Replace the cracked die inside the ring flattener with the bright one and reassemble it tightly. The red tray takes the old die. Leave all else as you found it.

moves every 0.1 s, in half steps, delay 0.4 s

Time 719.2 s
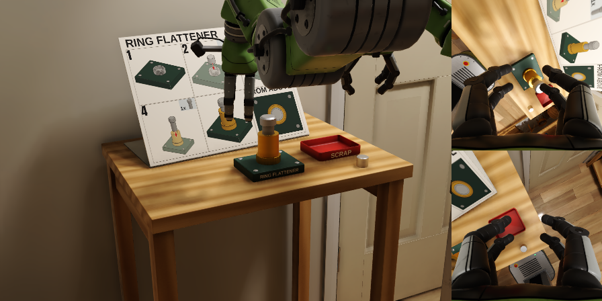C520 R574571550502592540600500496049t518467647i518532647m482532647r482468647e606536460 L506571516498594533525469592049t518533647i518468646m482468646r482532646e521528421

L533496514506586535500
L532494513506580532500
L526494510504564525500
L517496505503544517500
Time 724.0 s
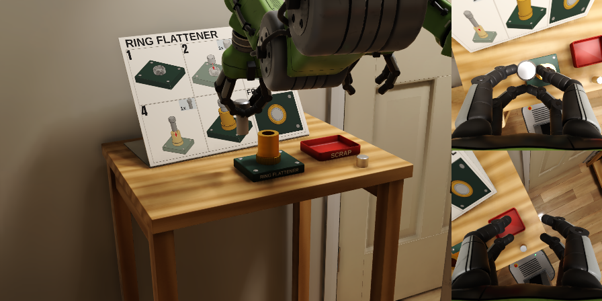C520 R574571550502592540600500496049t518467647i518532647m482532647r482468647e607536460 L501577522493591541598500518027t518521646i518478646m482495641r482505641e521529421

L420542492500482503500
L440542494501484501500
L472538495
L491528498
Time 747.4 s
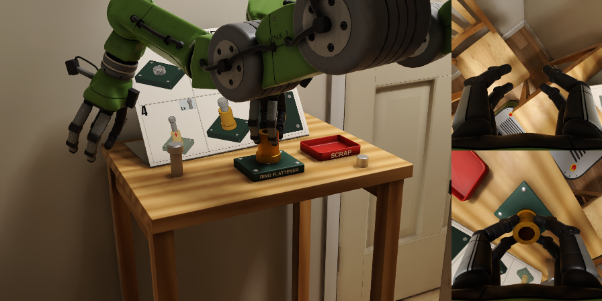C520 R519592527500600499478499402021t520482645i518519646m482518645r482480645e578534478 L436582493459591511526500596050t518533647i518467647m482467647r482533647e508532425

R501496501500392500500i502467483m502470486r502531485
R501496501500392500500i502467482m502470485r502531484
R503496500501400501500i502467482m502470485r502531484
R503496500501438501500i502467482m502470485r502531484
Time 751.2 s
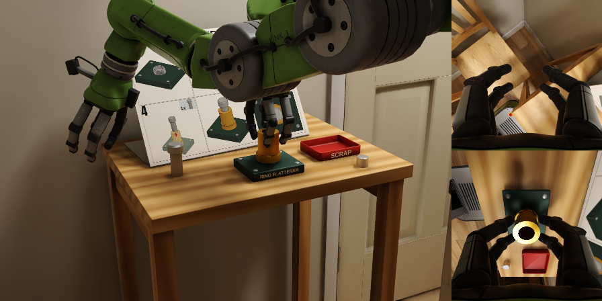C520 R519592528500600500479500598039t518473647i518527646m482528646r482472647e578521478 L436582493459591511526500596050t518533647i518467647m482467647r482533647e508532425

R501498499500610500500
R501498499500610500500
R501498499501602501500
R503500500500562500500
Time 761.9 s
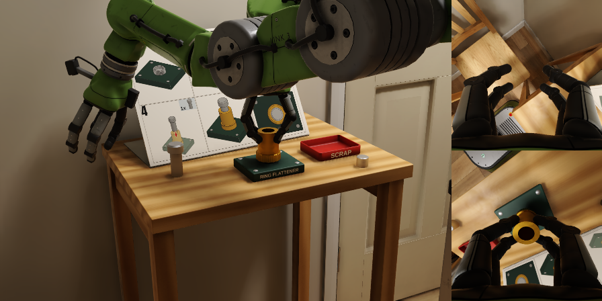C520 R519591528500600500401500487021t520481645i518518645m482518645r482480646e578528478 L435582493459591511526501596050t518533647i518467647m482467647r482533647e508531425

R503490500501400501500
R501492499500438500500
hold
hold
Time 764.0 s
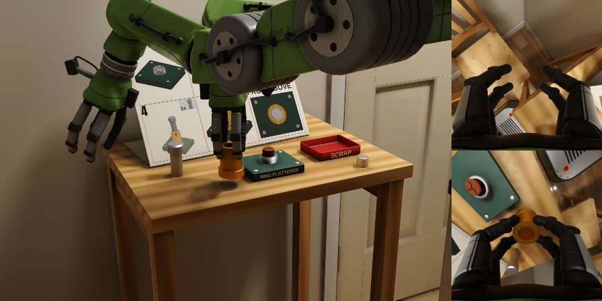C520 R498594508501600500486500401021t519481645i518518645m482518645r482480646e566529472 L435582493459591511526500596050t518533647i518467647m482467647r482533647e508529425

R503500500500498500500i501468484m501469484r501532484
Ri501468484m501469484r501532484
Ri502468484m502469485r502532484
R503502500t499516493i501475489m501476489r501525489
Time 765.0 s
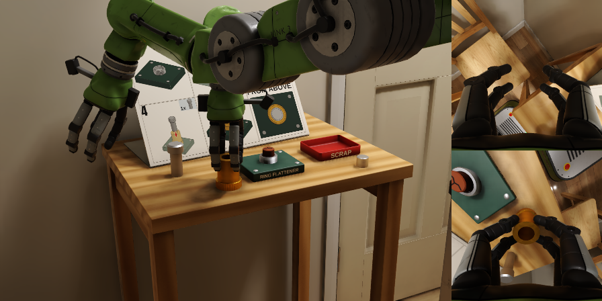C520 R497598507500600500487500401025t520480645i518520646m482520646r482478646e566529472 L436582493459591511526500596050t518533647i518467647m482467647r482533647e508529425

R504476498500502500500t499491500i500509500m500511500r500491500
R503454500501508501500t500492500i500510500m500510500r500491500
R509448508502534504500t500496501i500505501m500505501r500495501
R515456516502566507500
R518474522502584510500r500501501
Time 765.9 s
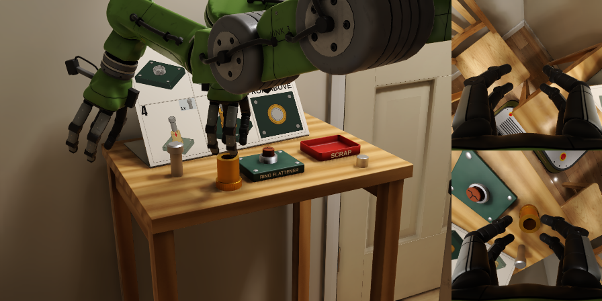C520 R499587510496600502454500411046t519469646i518531647m482531647r482468647e570526472 L436582493459591511526500596050t518533647i518467647m482467647r482533647e508529425

R519500520498592514500e524510495
R519502520496592516500e522512496
R519502520494592519500
R519500518492590520500
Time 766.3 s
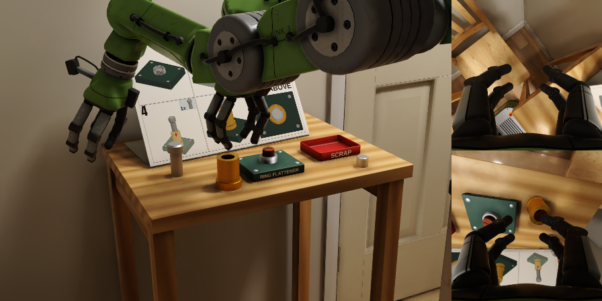C520 R503587515490599506408493461045t519470647i518531647m482531647r482470647e576528471 L436582493459591511526500596050t518533647i518467647m482467647r482533647e508529425

R519502518492590520500
R519502518491590522500
R520502516488590522500
R519502515485590525500
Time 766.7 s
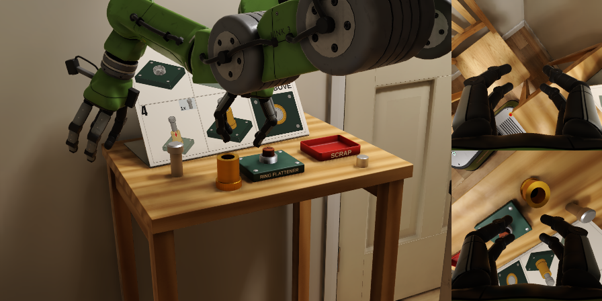C520 R506588520484598512406481529045t519470647i518531647m482531647r482470647e582529469 L436582493459591511526500596050t518533647i518467647m482467647r482533647e508529425

R519502515487588526500
R519500515486588527500
R518500513483586528500
R519504512481586529500
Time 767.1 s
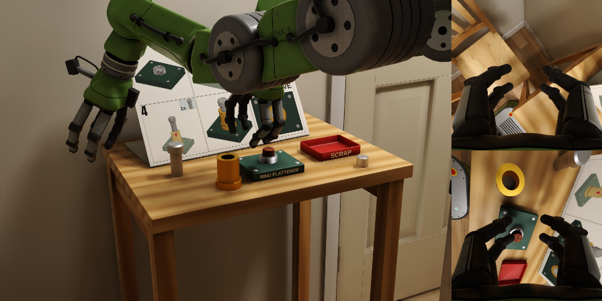C520 R510588524478596517450474583045t519470647i518531647m482531647r482470647e587530467 L436582493459591511526500596050t518533647i518467647m482467647r482533647e508529425

R517506511481584529500
R516520509483574525500
R513532509487558520500
R507534504493532513500
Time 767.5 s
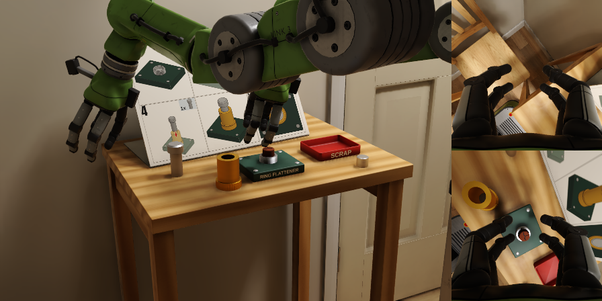C520 R513589527472594522509480598045t519470647i518531647m482531647r482470647e591531465 L436582493459591511526500596050t518533647i518467647m482467647r482533647e508529425

R503526500499510504500
R503514497
hold
hold
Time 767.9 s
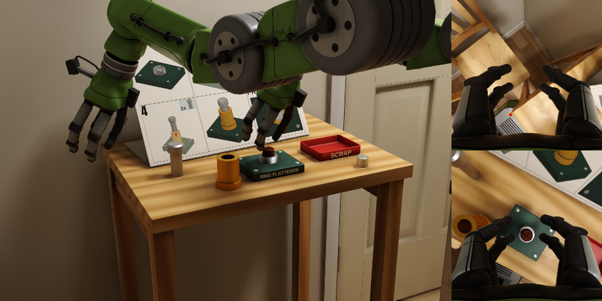C520 R516593530468591526561498579045t519470647i518531647m482531647r482470647e595532463 L436582493459591511526500596050t518533647i518467647m482467647r482533647e508529425

hold
Rm500494502r500507502
Rm500492501r500508501
Rm500492500r500509500
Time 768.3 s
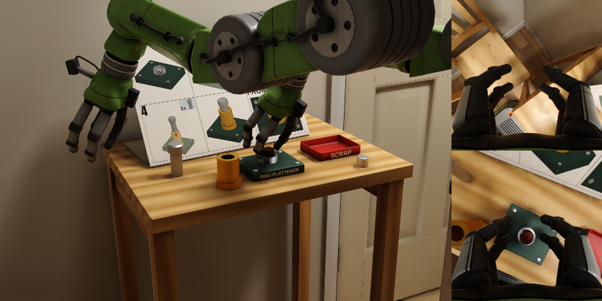C520 R516597530468591527565500576045t519470647i518531647m482531647r482470647e595533463 L436582493459591511526500596050t518533647i518467647m482467647r482533647e508529425

Rm500490499r500511499
Rm500490499r500511498
Rm500490499r500510498
Rm500490498r500511497
Rm500489497r500511497
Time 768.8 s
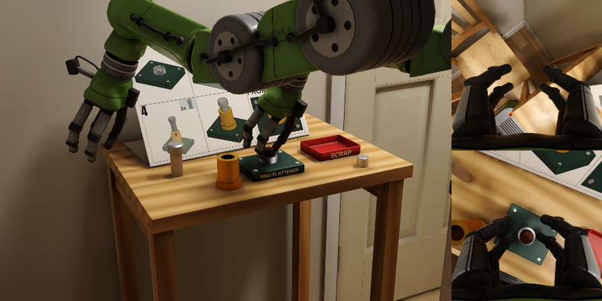C520 R516597530468591527565500576045t519470647i518531647m482523648r482477648e595533463 L436582493459591511526501596050t518533647i518467647m482467647r482533647e508529425

hold
hold
R501494499e499488501 Le500488500
R501486499
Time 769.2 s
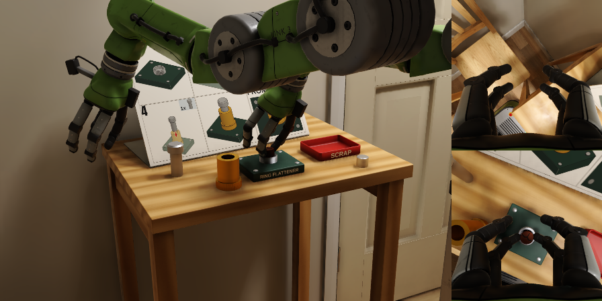C520 R516596530468591527565500576045t519470647i518531647m482518648r482481648e595533463 L436582493459591511526500596050t518533647i518467647m482467647r482533647e508529425

R500476500
R507472501500502500500
R525468515500508500500
R548472528500514500500
R568484541500518500500
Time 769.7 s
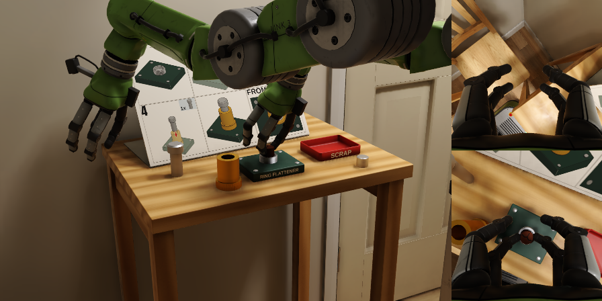C520 R516595530468591527564500576045t519470647i518531647m482518648r482481648e595531463 L436582493459591511526501596050t518533647i518467647m482467647r482533647e508528425

R581494551500522500500
R587500553500524500500
R588500555501524499500
R584498553501524499500
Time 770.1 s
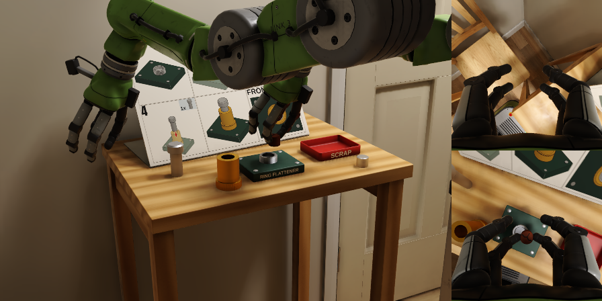C520 R521589533469591529569500573045t519470647i518531647m482518648r482481648e597530462 L436582493459591511526500596050t518533647i518467647m482467647r482533647e508528425

R577500549501522499500
R561500537501518499500
R542500525501512499500
R522498512
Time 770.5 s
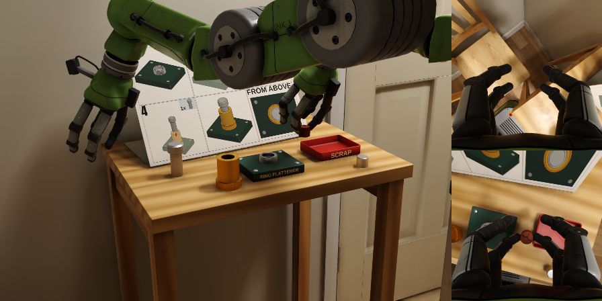C520 R542589546475591534581500558045t519470647i518531647m482518648r482481648e603530462 L436582493459591511526500596050t518533647i518467647m482467647r482533647e508528425

R507498501500502500500
hold
hold
R501522499
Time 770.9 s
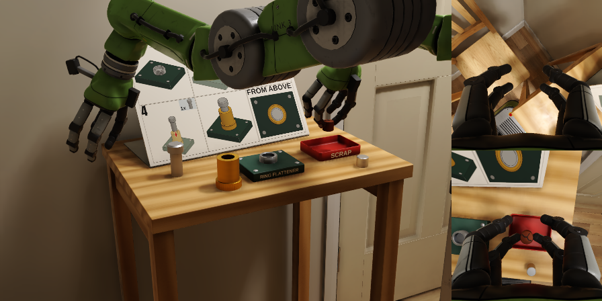C520 R553589554479591537587500549045t519470647i518531647m482518648r482481648e604530463 L436582493459591511526500596050t518533647i518467647m482467647r482533647e508528425

R501546499
R501552499
R500544500
R501530499
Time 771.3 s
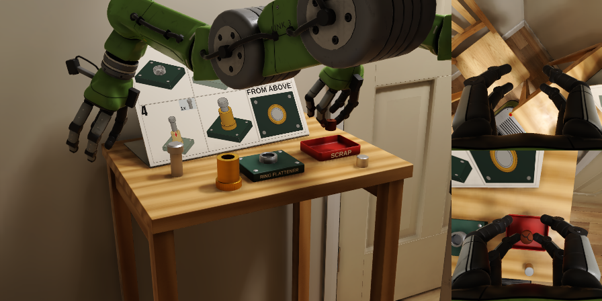C520 R554590554479591537588500548045t519470647i518531647m482518648r482481648e604530463 L436582493459591511526501596050t518533647i518467647m482467647r482533647e508528425

R501518496
hold
R501500499
hold
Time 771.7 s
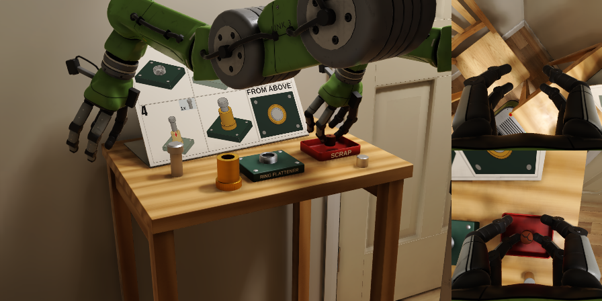C520 R554601554480591537588500548045t519470647i518531647m482518648r482481648e604533464 L436582493459591511526501596050t518533647i518467647m482467647r482533647e508528425

R501500499
Rm500492498r500508498
Rm500497499r500503499
R501498499i500501500m500501500r500499500
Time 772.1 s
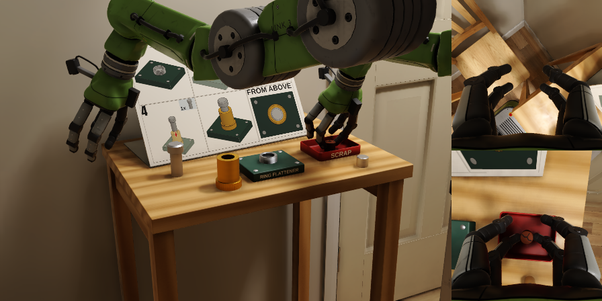C520 R554602554479591537588500548045t519470647i518531647m482518648r482481648e604534464 L436582493459591511526501596050t518533647i518467647m482467647r482533647e508528425

Rt500498500i500502500m500501500r500499500
Rm500502500r500498500
Rt500499500i500501500
R501494499t500502500i500498500
R501474499t500504500i500496500m500502499r500498499
R504454493m500507499r500494499
R517452470499500499500m500508499r500493499
R532462445e526496451
R544480426497500497500e536504435
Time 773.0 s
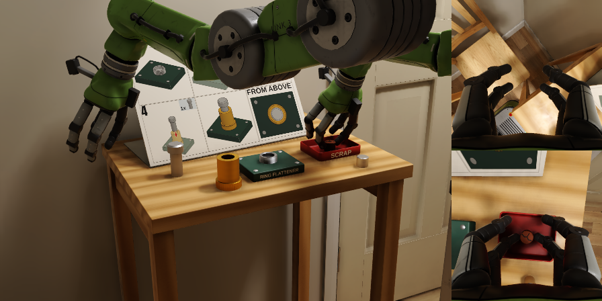C520 R554601554480591537588500548046t519469647i518531647m482520648r482479648e604533464 L436582493459591511526501596050t518533647i518467647m482467647r482533647e508528425

R550496416494500497500m500501500r500499500
R552504414
R548506422496502499500
R537504439497502497500
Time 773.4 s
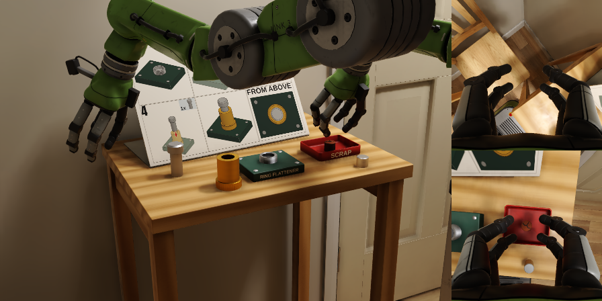C520 R559592546480591536588500548041t519472647i518528647m482528647r482472647e610532453 L436582493459591511526501596050t518533647i518467647m482467647r482533647e508528425

R525504458497500497500
R513502477
hold
hold
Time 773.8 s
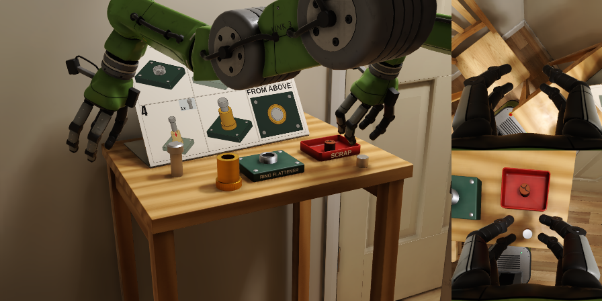C520 R569592529481592534588500548040t519472647i518528647m482528647r482472647e618529439 L436582493459591511526501596050t518533647i518467647m482467647r482533647e508528425

R501500499
hold
hold
R500504503493500496500 Le500490500
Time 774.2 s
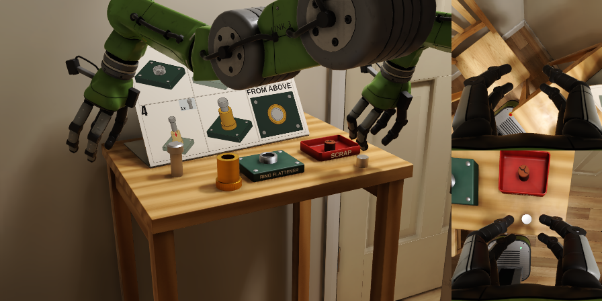C520 R571593525482593533588500548040t519472647i518528647m482528647r482472647e619529436 L436582493459591511526501596050t518533647i518467647m482467647r482533647e508528425

R497508506486500492500
R495510512480500489500
R493514513475500488500
R493514513473500486500
R493518513474500484500
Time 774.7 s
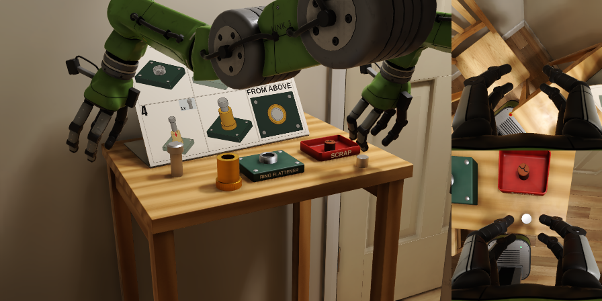C520 R571593525484594530588500548040t519472647i518528647m482528647r482472647e617528440 L436581493459591511526500596050t518533647i518467647m482467647r482533647e508527425

R493524510477500487500
R496532507481500491500
R500530503491500495500
R500524500
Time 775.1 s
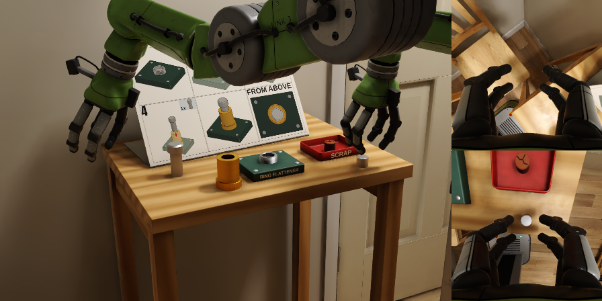C520 R570597528494599511588500548040t519472647i518528647m482528647r482472647e609527455 L436582493459591511526501596050t518533647i518467647m482467647r482533647e508527425

R501514499500500500500
hold
hold
hold
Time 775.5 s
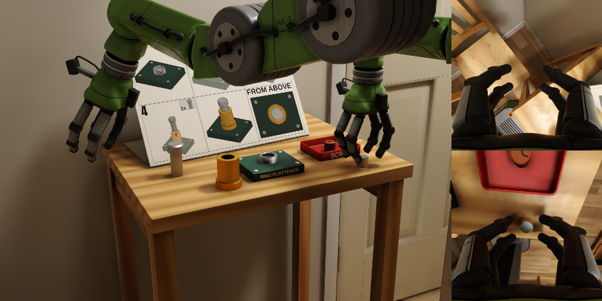C520 R569603529500600500588500548040t519472647i518528647m482528647r482472647e605528461 L436582493459591511526501596050t518533647i518467647m482467647r482533647e508527425

hold
Rt500503500i500497500m500497500r500503500
Rt500505500i500494500m500494500r500506500
hold
Rt500505500i500494500m500494500r500506500
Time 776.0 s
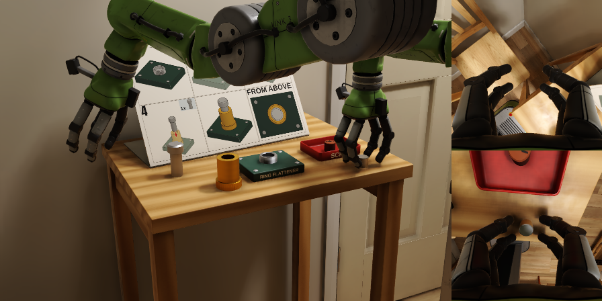C520 R569605529500600500588500548040t519472647i518528647m482528647r482472647e605529462 L436582493459591511526501596050t518533647i518467647m482467647r482533647e508527425

Rt500505500i500494500m500494500r500506500
Rt500505500i500494500m500494500r500506500
Rt500505500i500494500m500494500r500506500
Rt500505500i500494500m500494500r500506500
Rt500505500i500494500m500494500r500506500
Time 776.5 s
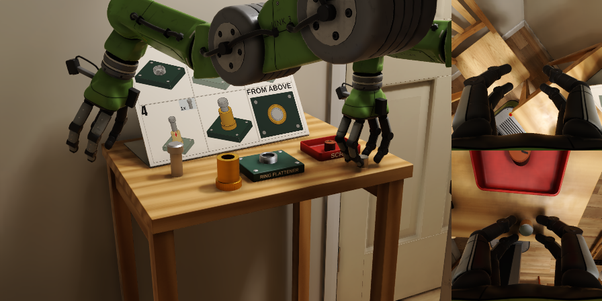C520 R569605529500600500588500548028t519478647i518522647m482522647r482478647e605529462 L436582493459591511526501596050t518533647i518467647m482467647r482533647e508527425

Rt500505500i500494500m500494500r500506500
Rt500505500i500494500m500494500r500506500
Rt500505500i500494500m500494500r500506500
Rt500505500i500494499m500494499r500506499
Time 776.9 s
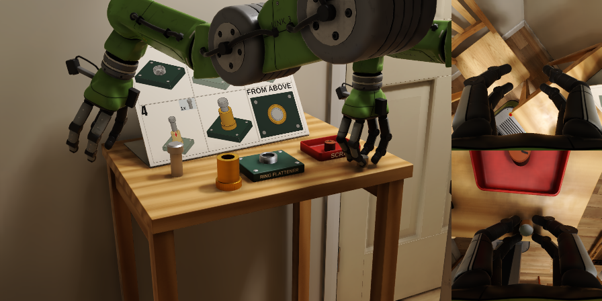C520 R569605529500600500588500548015t519484646i518515647m482515647r482485647e605529462 L436582493459591511526501596050t518533647i518467647m482467647r482533647e508527425

Rt500505500i500495499r500505499
Rt500505500
Rt500505497i500491496m500491496r500510496
Rt500510495i500483492m500482492r500518492
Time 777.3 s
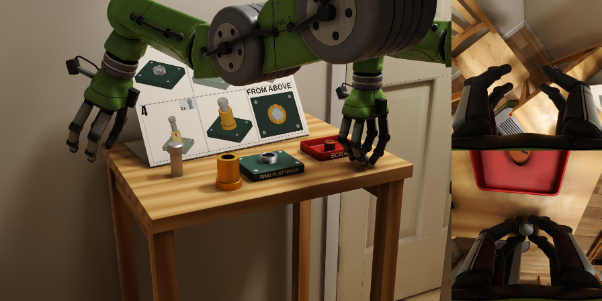C520 R569605529500600500588500548002t519490646i518508647m482508647r482492647e605529462 L436582493459591511526501596050t518533647i518467647m482467647r482533647e508527425

Rt499514492i500477488m500477488r500523488
R500494497m500477488r500523488
R491474498500498500500i500478488r500523487e497500500
R474456498500494500500t500515493
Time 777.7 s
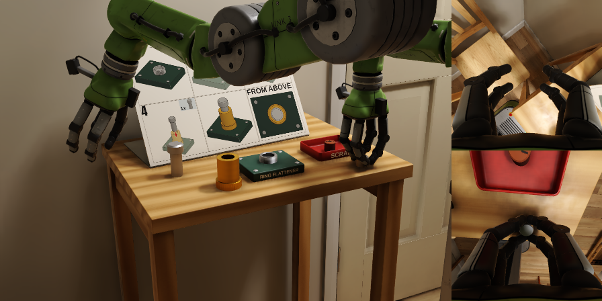C520 R569605529500600500588500548000t519494647i518507647m482507647r482494647e605529462 L436582493459591511526501596050t518533647i518467647m482467647r482533647e508527425

R443458497500488500500t500515492i500477487m500476487r500524486
R414466496500482500500t500517491i500475485m500474485r500527484
R399476497500478500500t500519489i500472483m500471482r500529482
R394478497500478500500
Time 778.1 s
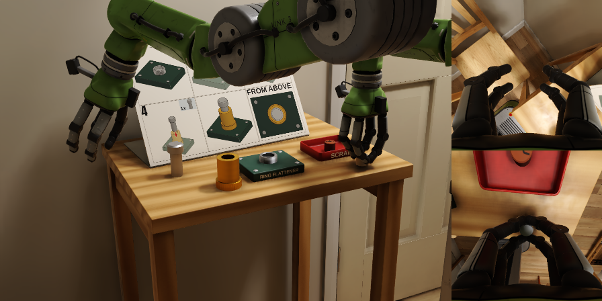C520 R568602529500600500587500549000t518494646i518504646m482505646r482495647e605528462 L436582493459591511526501596050t518533647i518467647m482467647r482533647e508527425

R395480496499478501500
R396480494500478503500
R398482496500478503500
R408488497500480503500
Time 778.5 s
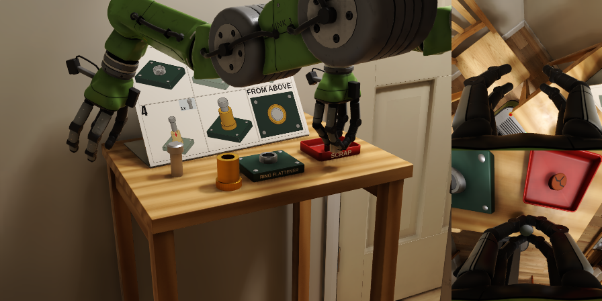C520 R549595528501600501580499560000t519494646i518504646m482505646r482495647e595525469 L436582493459591511526501596050t518533647i518467647m482467647r482533647e508527425

R438508497500486503500
R469524498500492503500
R491520498
Re499518501
